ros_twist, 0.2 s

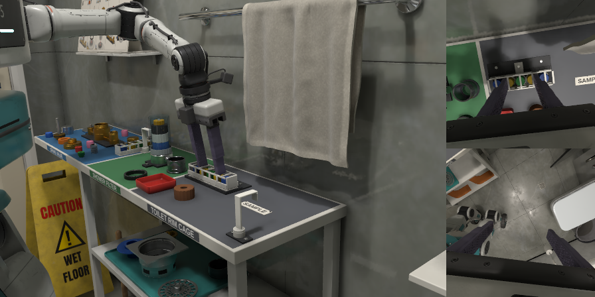R 263 -390 313, 0 0 -100, 0 -100 0, 128. L 485 230 45, 14 11 -98, 60 -80 -1, 61. Base. Camera 514 -765 352, 0 97 -26, 100 -1 -4

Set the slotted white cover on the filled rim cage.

right_twist: {linear: {x: 0.000, y: 0.000, z: 0.000}, angular: {x: 0.00, y: 0.00, z: 0.00}}
right_gripper: {position: 0.128}
left_twist: {linear: {x: -0.003, y: 0.004, z: -0.018}, angular: {x: 0.00, y: 0.00, z: 0.00}}
left_gripper: {position: 0.049}
cmd_vel: {linear: {x: 0.000, y: 0.000}, angular: {z: 0.00}}
